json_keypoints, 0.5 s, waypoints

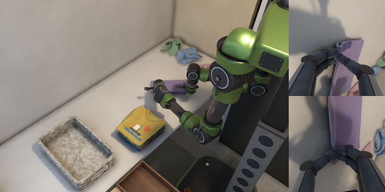R 426 -143 848, 42 -45 -79, 54 -58 61, 0, tips 0 -7 142, 12 7 145, -12 7 144. L 561 -17 848, 37 -40 -84, 57 -61 55, 0, tips 0 7 142, 12 -7 144, -12 -7 144. Base. Camera -140 978 2050, 44 -54 -72, -77 -64 1
{"right": {"points": [376.1, -89.5, 943.0, 421.1, -137.2, 842.0, 431.9, -148.8, 854.3], "thumb": [0.0, -6.6, 142.1], "index": [11.5, 7.3, 144.8], "middle": [-11.5, 6.8, 144.3]}, "left": {"points": [516.2, 30.5, 948.3, 566.9, -23.4, 853.2, 555.4, -11.2, 842.3], "thumb": [0.0, 7.2, 142.5], "index": [11.5, -6.6, 144.0], "middle": [-11.5, -7.0, 144.2]}, "base": [0.0, 0.0, 0.000]}

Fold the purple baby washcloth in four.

{"right": {"points": [372.3, -85.5, 945.9, 411.1, -126.6, 837.8, 434.3, -151.5, 864.2], "thumb": [0.0, -20.4, 145.4], "index": [11.5, 18.4, 146.6], "middle": [-11.5, 18.6, 147.0]}, "left": {"points": [513.4, 33.7, 951.5, 570.7, -27.2, 862.8, 546.0, -1.0, 839.3], "thumb": [0.0, 20.0, 145.4], "index": [11.5, -18.5, 146.6], "middle": [-11.5, -18.8, 146.9]}, "base": [0.0, -0.1, 0.000]}
